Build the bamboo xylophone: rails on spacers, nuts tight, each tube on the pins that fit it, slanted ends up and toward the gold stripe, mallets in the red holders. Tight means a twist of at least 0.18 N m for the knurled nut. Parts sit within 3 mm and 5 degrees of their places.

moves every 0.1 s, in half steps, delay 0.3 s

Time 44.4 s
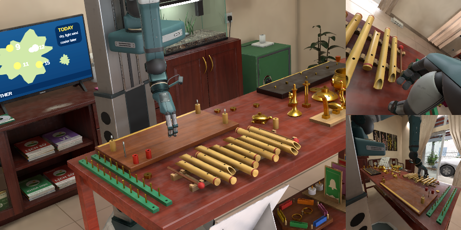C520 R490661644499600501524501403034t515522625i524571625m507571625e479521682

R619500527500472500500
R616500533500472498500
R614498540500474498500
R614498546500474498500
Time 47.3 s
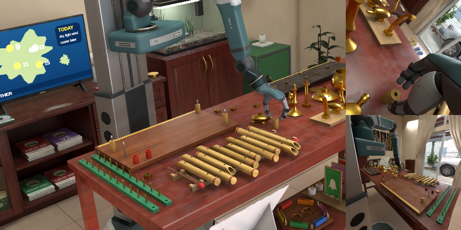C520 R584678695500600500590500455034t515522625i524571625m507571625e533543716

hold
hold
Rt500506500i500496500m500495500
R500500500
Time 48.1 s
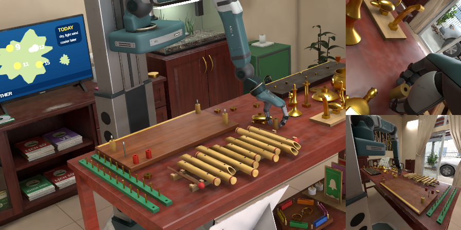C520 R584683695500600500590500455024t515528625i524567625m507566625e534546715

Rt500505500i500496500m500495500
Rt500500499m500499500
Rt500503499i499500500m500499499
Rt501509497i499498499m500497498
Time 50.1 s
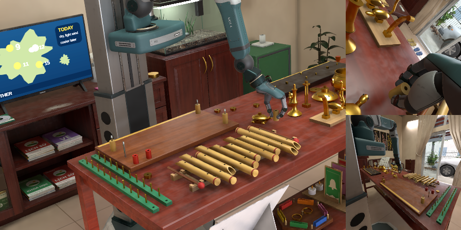C520 R584673695500600500589500455014t515533624i523564625m506560625e532538716

R432474418500522500500t499511496i499494498
R425490416500524500500m500494497
R419498417500524502500
R414500419500524502500t501511497
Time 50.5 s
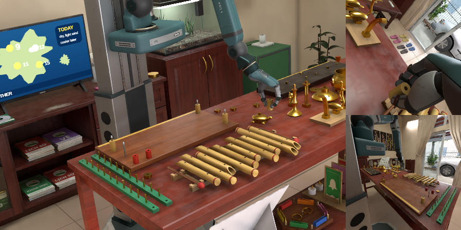C520 R574658682501600500583499444013t515534624i524563625m506561625e522523711

R412500423500524500500
R408498427500524500500
R404498432500524500500
R401498436500524500500
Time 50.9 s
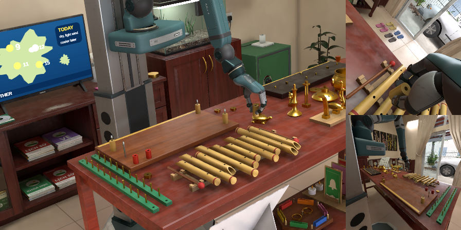C520 R557658666500600500572500431013t514533624i523563625m506560625e513522702

R399500442500524500500
R397500446500526500500
R393500450500526500500
R390500456500526502500
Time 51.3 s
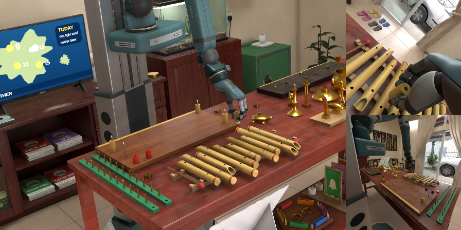C520 R538658653501600500559500419013t514533624i523563625m506560625e503520693

R388500462500524502500
R388498466500526502500
R387498472498526500500
R385498476498526500500
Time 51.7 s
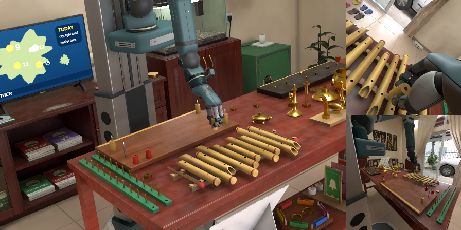C520 R516658644500600500543500410013t514533624i523563625m506560625e491520687

R383500483500526502500
R383500487500526502500
R382500495500528500500
R382498501500528500500
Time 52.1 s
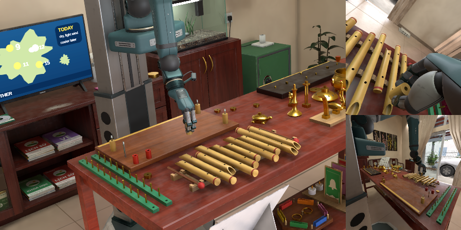C520 R497657639500600500528499404013t514533624i523563625m506560625e481519683

R381498507500528500500m500496499
R383500511500528502500
R385500520500528502500
R388500524500528502500
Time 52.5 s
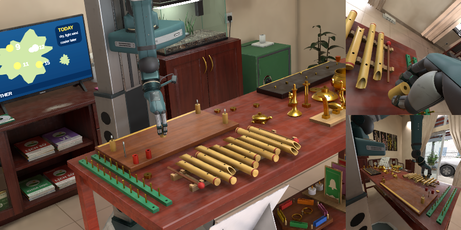C520 R470657639501600500506500400013t514534624i523563625m506559624e464518681

R402498525500524500500
R421500524500520500500
R443500519500514502500
R463500514500508502500
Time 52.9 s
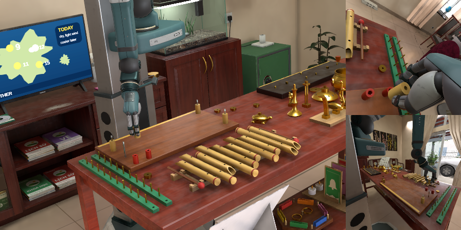C520 R449657643500600500487500401013t514534624i523563625m506560625e450517682

R480500507500504500500
hold
R498500500
hold
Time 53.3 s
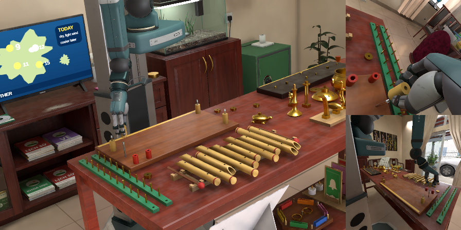C520 R441657646500600499480499402013t514534624i523563625m506560625e445517683

R500500500500500500500
R498506502t502511496i499493498
R496512504502500500500
R496516504
R498518502
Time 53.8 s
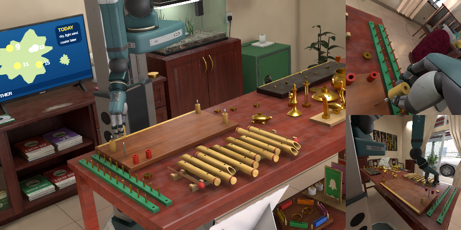C520 R440658646500600499479499402013t514534624i523563625m506560625e444517683

hold
R500504500
hold
hold
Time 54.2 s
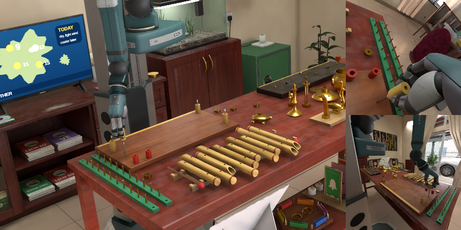C520 R440661646500600500479500402013t514534624i523563625m506559625e444520681

R500508500
R500518502498502500500
R500534502
R500546500
R500556500
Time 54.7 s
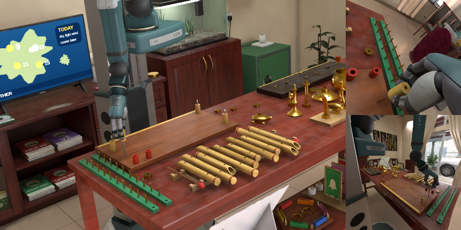C520 R440663647500600500479500402013t514534624i523563625m506559625e443522680

R500560500
R500548502500500500500
R502534502
R502516502
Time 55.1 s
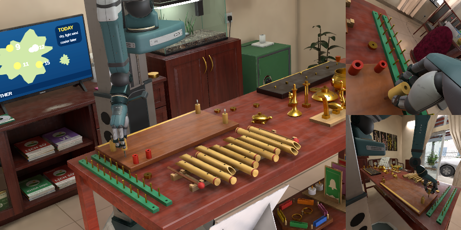C520 R440673647500600500478500402013t514534623i523563625m506559625e442533675

R500506500
Rt503511497
hold
Rt502508498i499495498m500497498
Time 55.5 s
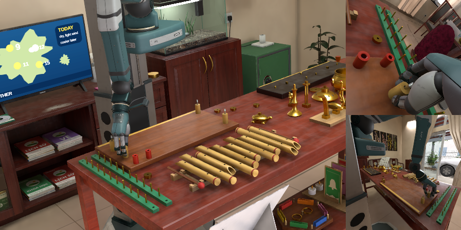C520 R440678647500600500478500402013t514534623i523563625m506559625e442537673

Rt500503500i500498500m500499500
Rt499499500i500501500m500501500
Rt499497499i500503500m500504500
Rt499496499i500505500m500506500
